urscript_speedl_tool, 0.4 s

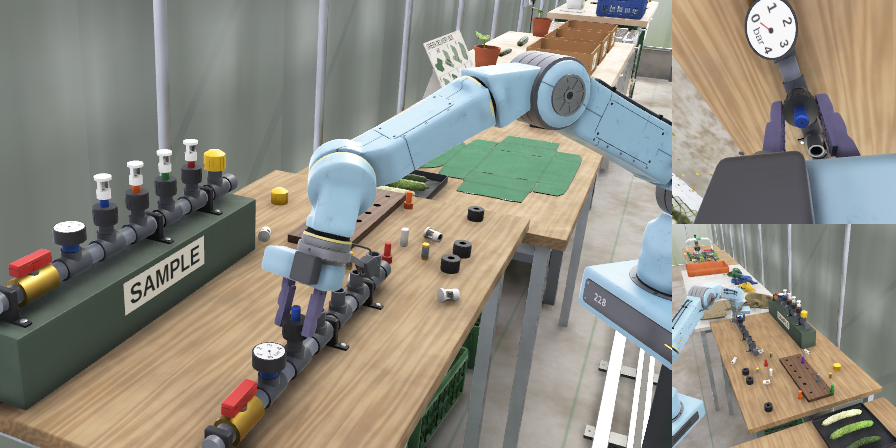R -14 483 846, -19 94 -29, -83 0 56, 32. Base. Camera 571, 2 37 93, 100 -5 0

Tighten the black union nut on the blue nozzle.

speedl(in_tool([0.024, 0.009, 0.009, -0.58, 0.00, 1.54]), a=5)
rq_move(169)
set_base([0.000, 0.000, 0.000])
